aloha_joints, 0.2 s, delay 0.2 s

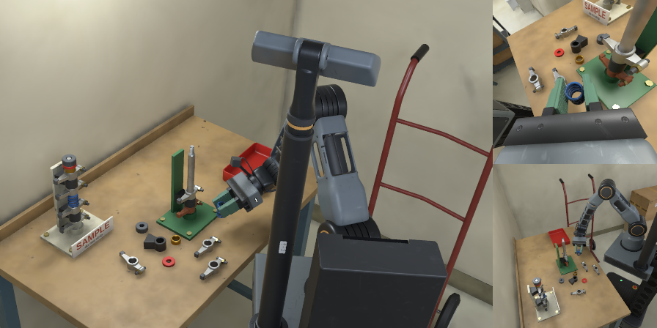R joints -22 38 120 74 70 24, 331 291 91, -44 79 -42, 88 48 -1, 27. Torso joints 538. Base. Camera -984 293 1202, 81 -4 -59, 2 -100 8
[-0.382, 0.657, 2.095, 1.286, 1.217, 0.420, 0.28, 0.538, 0.000, 0.000, 0.000]

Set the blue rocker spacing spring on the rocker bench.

[-0.371, 0.819, 2.072, 1.351, 1.178, 0.280, 0.02, 0.539, 0.000, 0.000, 0.000]
